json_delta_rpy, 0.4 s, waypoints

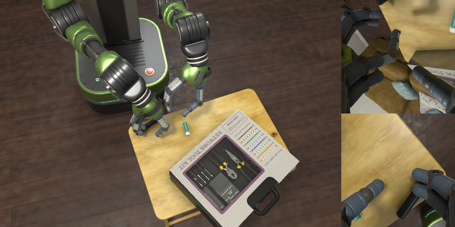R 676 72 688, 19 -3 -98, -46 -89 -6, 35, tips 0 -27 145, 12 26 147, -12 26 147. L 656 163 767, 55 -54 -63, 27 84 -48, 36, tips 0 27 145, 12 -26 146, -12 -26 146. Camera 1073 53 1573, -45 10 -89, 19 98 1

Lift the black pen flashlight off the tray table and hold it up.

{"right": {"position": {"x": -43.9, "y": -7.3, "z": -2.4}, "rotation": {"roll": 1.8, "pitch": 10.9, "yaw": -25.7}, "thumb": {"thumb_x": 0.0, "thumb_y": -0.1, "thumb_z": 0.0}, "index": {"index_x": 0.0, "index_y": 0.4, "index_z": 0.4}, "middle": {"middle_x": 0.0, "middle_y": 0.2, "middle_z": -0.1}}, "left": {"thumb": {"thumb_x": 0.0, "thumb_y": -0.5, "thumb_z": -0.1}, "index": {"index_x": 0.0, "index_y": 0.7, "index_z": -0.4}, "middle": {"middle_x": 0.0, "middle_y": 0.7, "middle_z": -0.4}}}
